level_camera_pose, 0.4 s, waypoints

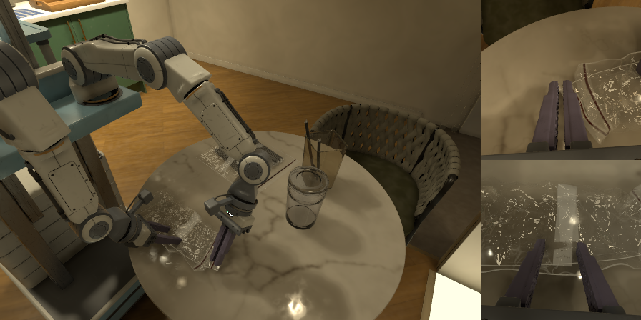R -188 645 458, 45 79 43, 69 0 -72, 42. L -56 601 362, -36 87 -35, -70 0 72, 6. Camera 1411, 0 64 77, 100 0 0
R453661365545579543569500428042 L486650341464587465430500572006

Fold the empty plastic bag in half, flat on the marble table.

R453662365545579543569500428042 L475654341464587465430500572008
